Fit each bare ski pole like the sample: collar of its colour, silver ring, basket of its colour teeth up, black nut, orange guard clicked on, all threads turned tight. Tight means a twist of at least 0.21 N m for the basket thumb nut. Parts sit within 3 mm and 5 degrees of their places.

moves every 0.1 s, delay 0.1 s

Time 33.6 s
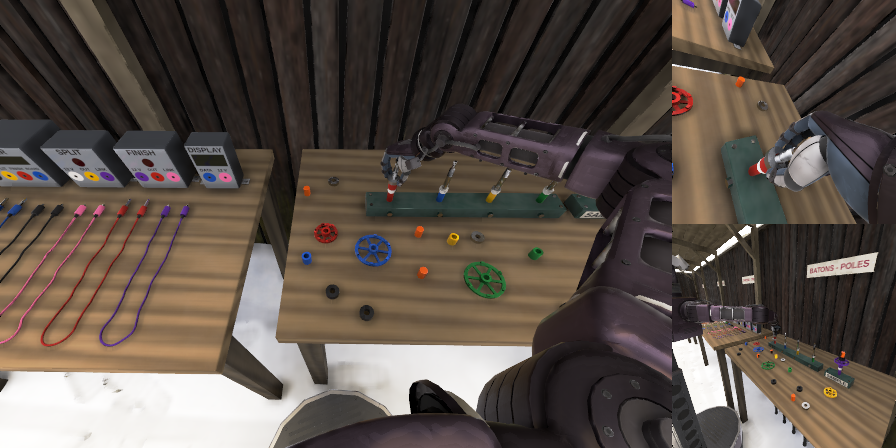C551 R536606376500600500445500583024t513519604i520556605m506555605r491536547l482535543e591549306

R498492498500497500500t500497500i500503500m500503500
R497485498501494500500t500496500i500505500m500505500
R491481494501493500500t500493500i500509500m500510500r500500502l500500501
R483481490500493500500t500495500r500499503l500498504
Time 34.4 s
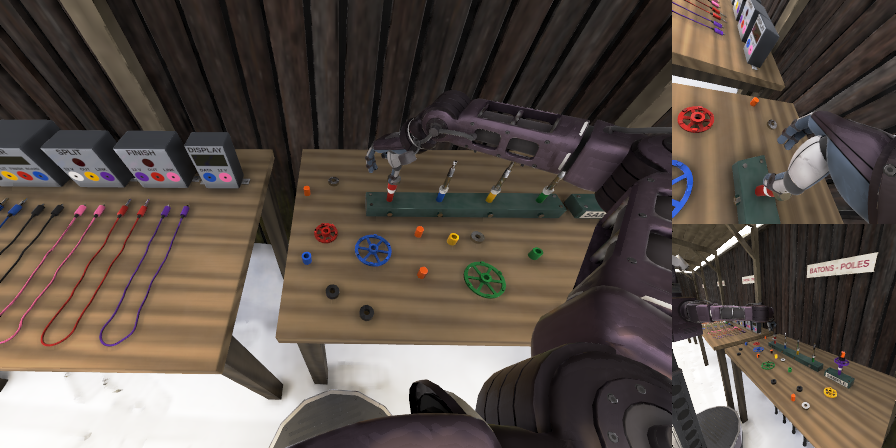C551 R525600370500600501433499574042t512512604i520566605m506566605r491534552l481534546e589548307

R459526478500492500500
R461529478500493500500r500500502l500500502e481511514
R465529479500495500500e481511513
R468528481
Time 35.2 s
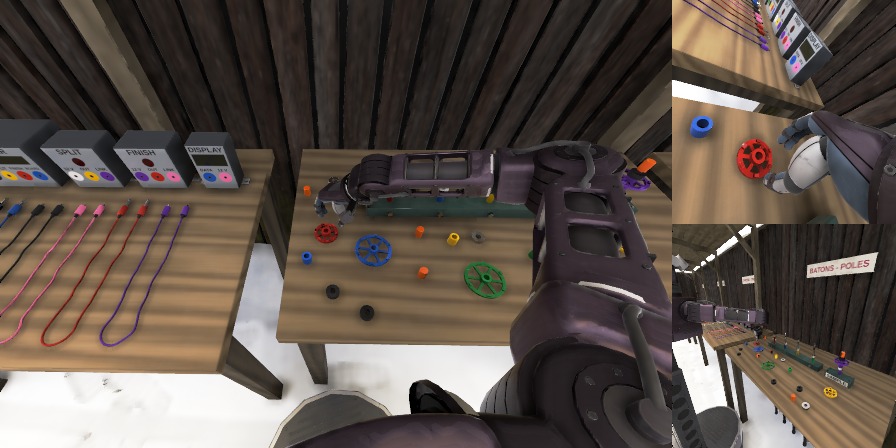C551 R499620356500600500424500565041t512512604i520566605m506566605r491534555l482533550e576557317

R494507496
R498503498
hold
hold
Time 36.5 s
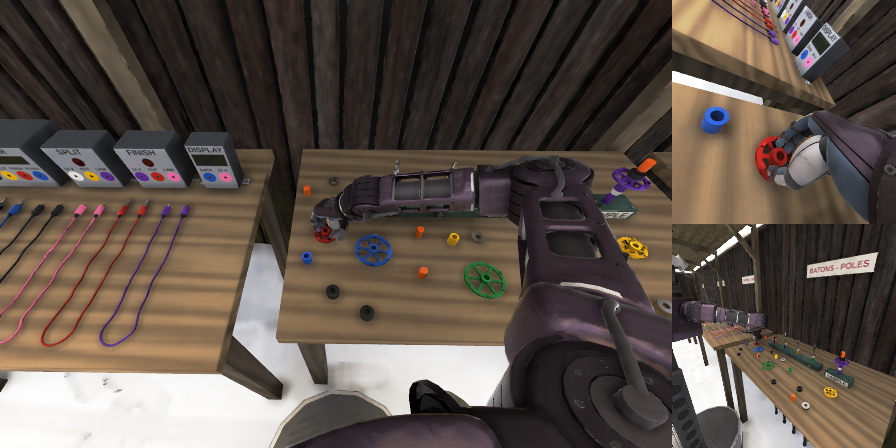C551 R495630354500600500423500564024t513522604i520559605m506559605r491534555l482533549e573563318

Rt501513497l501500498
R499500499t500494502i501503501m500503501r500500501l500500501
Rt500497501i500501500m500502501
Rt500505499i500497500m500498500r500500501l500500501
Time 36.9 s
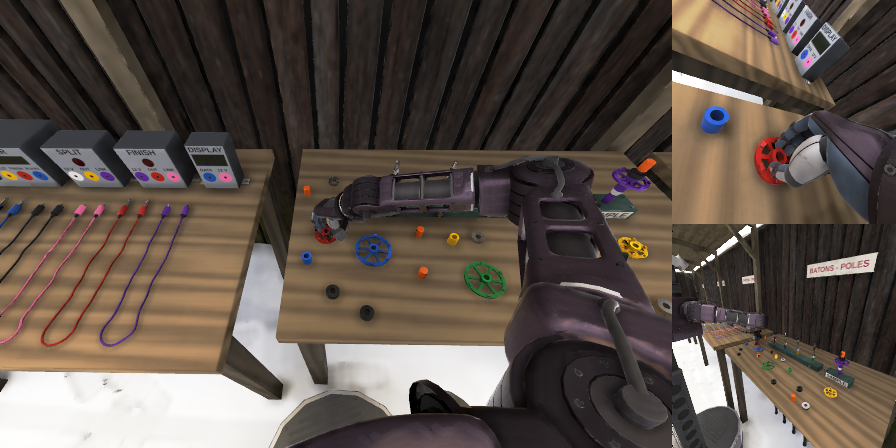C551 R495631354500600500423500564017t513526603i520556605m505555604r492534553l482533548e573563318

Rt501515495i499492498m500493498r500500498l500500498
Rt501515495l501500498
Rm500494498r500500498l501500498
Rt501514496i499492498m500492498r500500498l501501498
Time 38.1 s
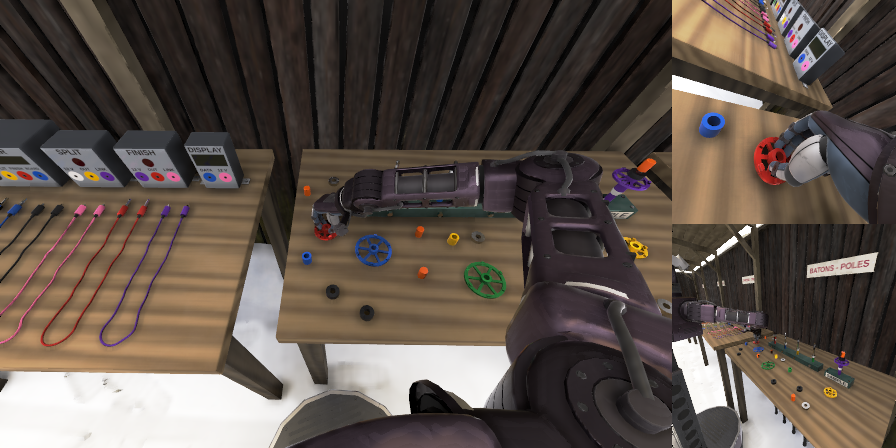C551 R496626354500600500423500563015t513527604i520555605m505554605r492534548l482534543e573561318

R516461507
R527463513r500501499
R532463516500499500500
R531465516
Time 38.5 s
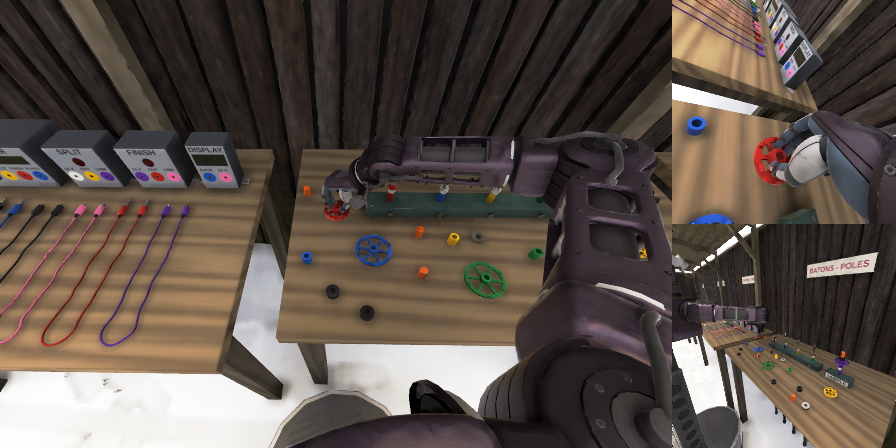C551 R504610358499600500422499563015t513527604i520555605m505554605r492535547l482535543e580553315

R520477510
hold
R500499500
hold
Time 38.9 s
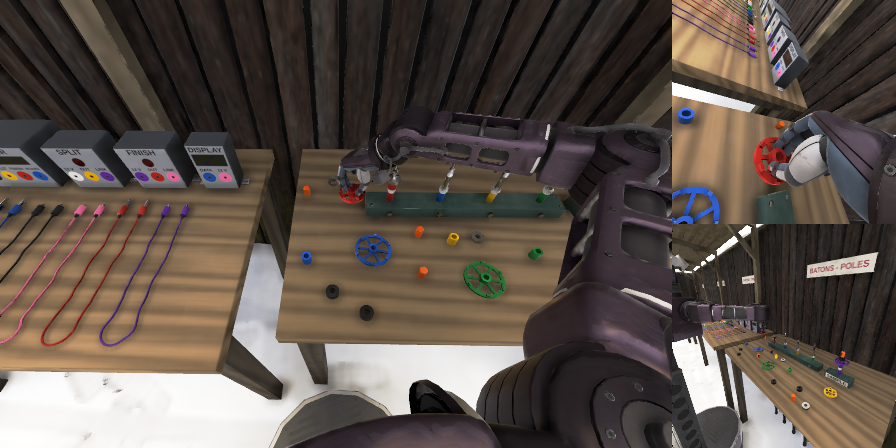C551 R511602362499600500422499562015t513527604i520555605m505554605r492536547l482535543e585549312

R499500499
Re499497501
hold
Re500495500
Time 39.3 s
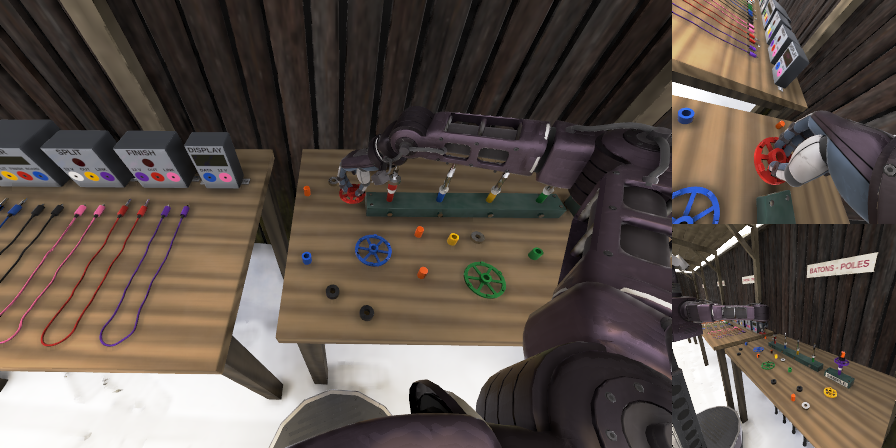C551 R511603362500600500422500562015t513527604i520555605m505554605r492536547l482535543e585548312

Re500495500
Re500493500
Re500494500
Re498494501
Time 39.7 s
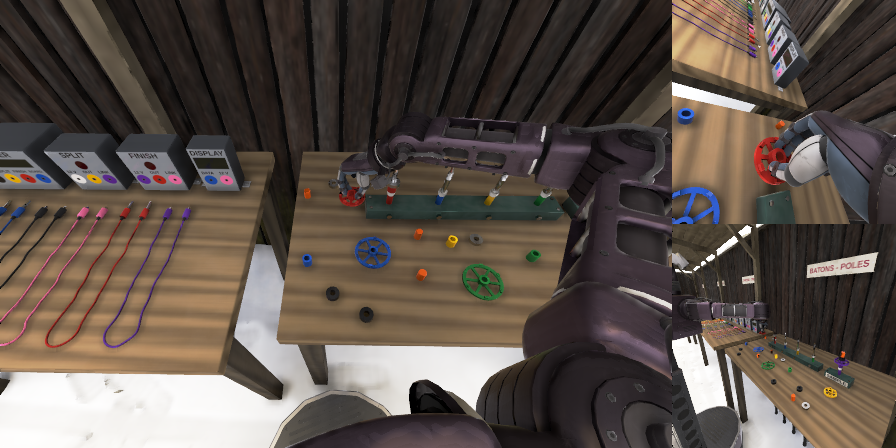C551 R511605362499600500422500562015t513527604i520555605m505554605r492536547l482535543e584549312

Re498493501
R499500499e498490501
Re498490501
Re498489501
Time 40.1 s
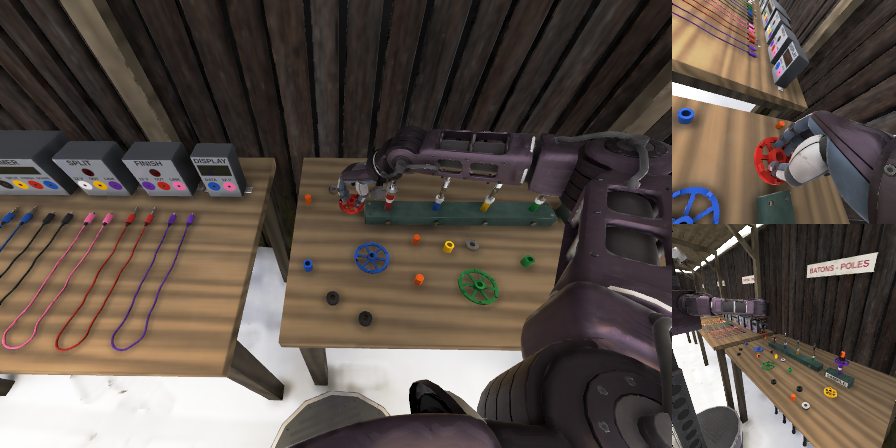C551 R511612362500600500422500562015t513527604i520555605m505554605r492536547l482535543e584552312

Re497489501
Re496488502
Re496487502
Re496487502
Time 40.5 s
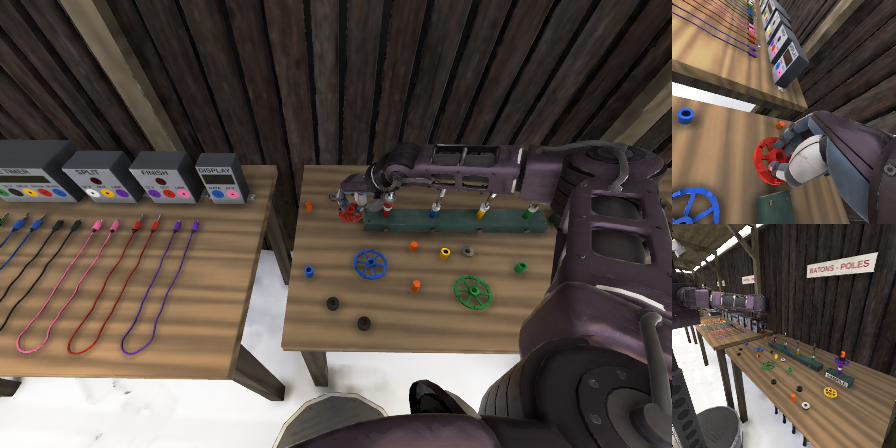C551 R511619362500600500422500562015t513527604i520555605m505554605r492536547l482535543e582554313

Re496488502
Re496490501
R500500499e496490501
Re495489501
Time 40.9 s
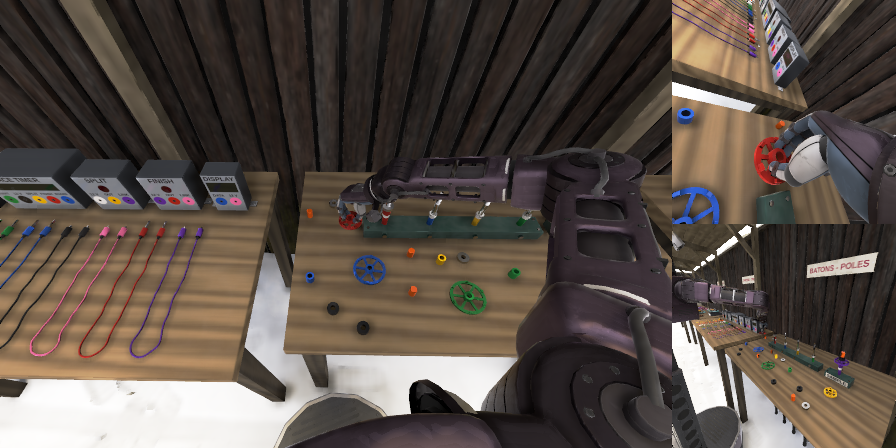C551 R511628362500600500422500562015t513527604i520555605m505554605r492536547l482535543e581559314

Re494488502
Re494488502
Re494489501
Re494490501
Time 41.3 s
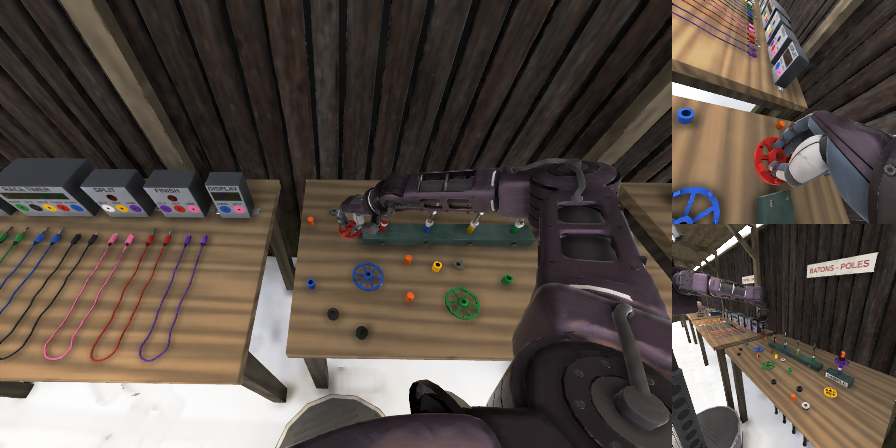C551 R511637362499600500422500562015t513527604i520555605m505554605r492536547l482535543e578562315

Re493490501
Rt501515495i498491497e493489501
Re492489501
R499499499e492489501
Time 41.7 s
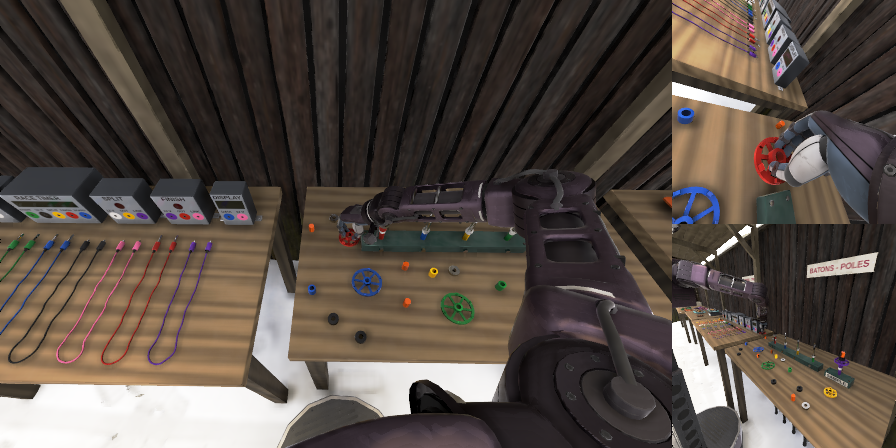C551 R511647362500600500422500562015t513527604i520555605m505554605r492536547l482535543e575568315

Re492490501
Re492490501
Re492491500
Re492491500
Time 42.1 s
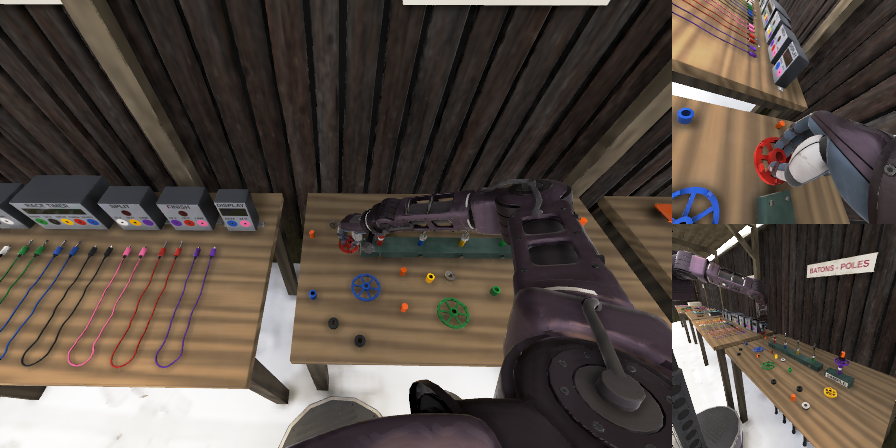C551 R511656362500600500422500562015t513527604i519555605m505554605r492536547l482535543e572572316

Re493493500
Re495494500
Re496495500
Re496495500
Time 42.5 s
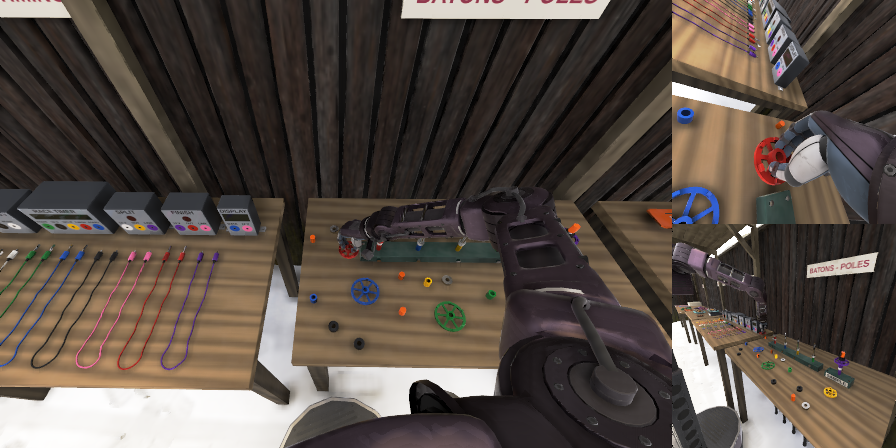C551 R511662362500600500422500562015t513527604i519555605m505554605r492536547l482535543e569575316

R499498499
Re498496500
hold
hold
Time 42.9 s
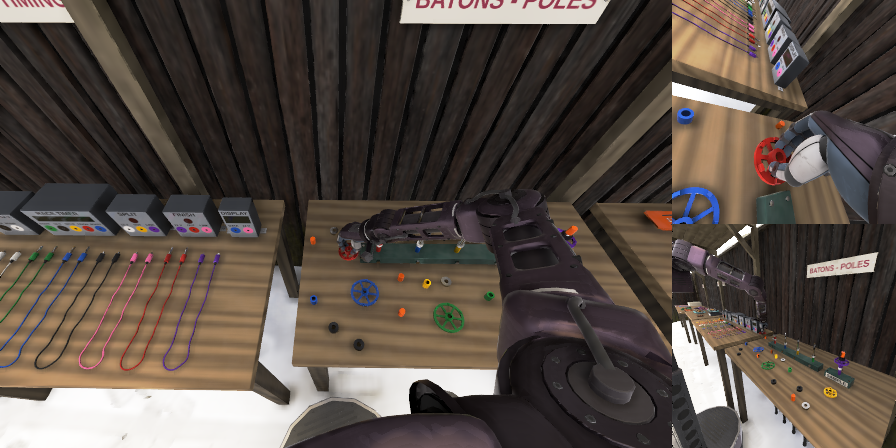C551 R511664362499600500422500562015t513527604i519555605m505554605r492536547l482535543e568576316

hold
hold
R504493501
R509487504e502481507
R512485505500499500500e500473510
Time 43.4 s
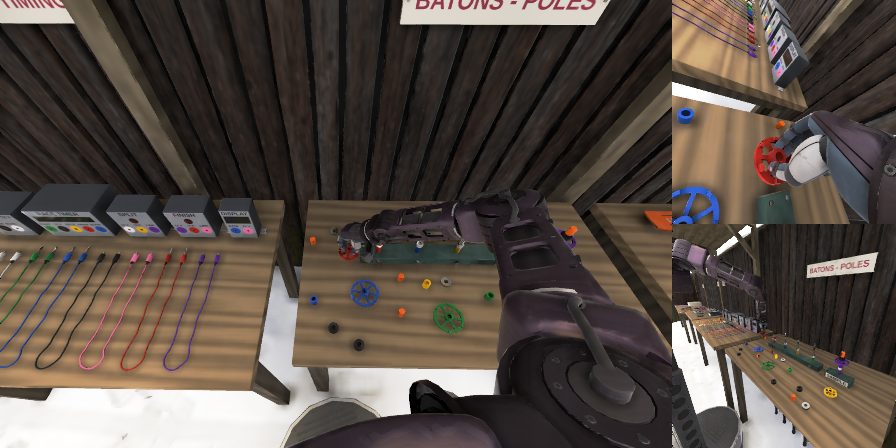C551 R511664362500600500422500562015t513527604i519555605m505554605r492536547l482535543e568576316

R511485505e494469513
R511486505e484463516
R514483507e484463515
R518480508e494470508
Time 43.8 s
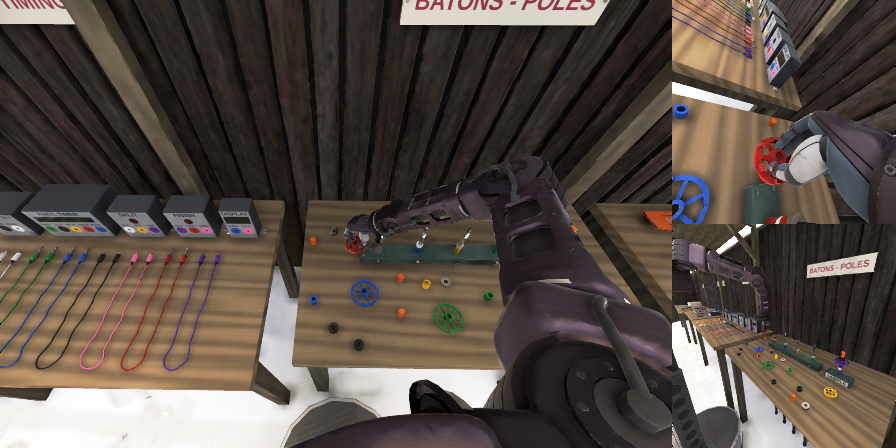C551 R516658365499600500421499561015t513527604i519555605m505554605r492536547l482535543e565563321

R520479507e508480500
R522479508e514485496
R526479511500499500500e517490494
R529483513e515493493
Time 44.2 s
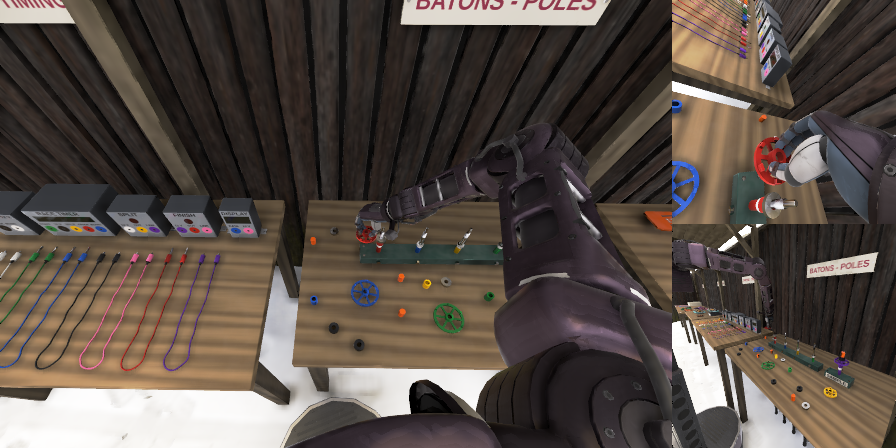C551 R525650369499600500421499561015t513527604i519555605m505554605r492536547l482535543e567554322

R526494512e508501496
R519504509500499499500
R510510505
R504511501
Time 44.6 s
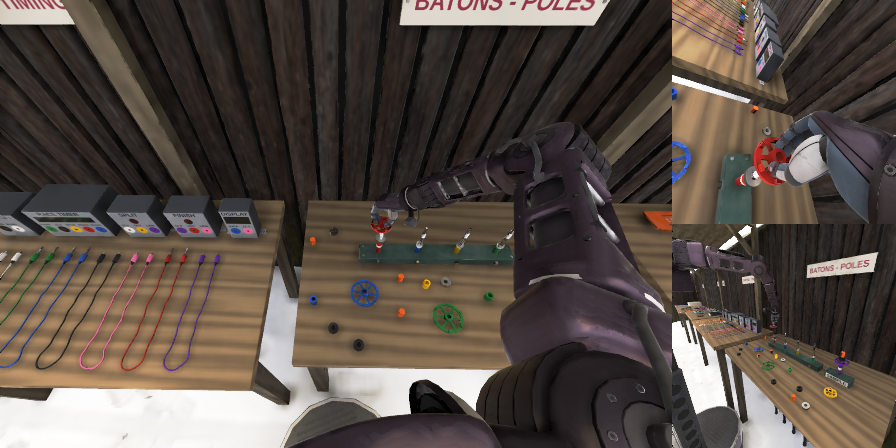C551 R535647374499600500420499560015t513527604i519555605m505554605r492536547l482535543e570554321

R501507499
hold
hold
hold
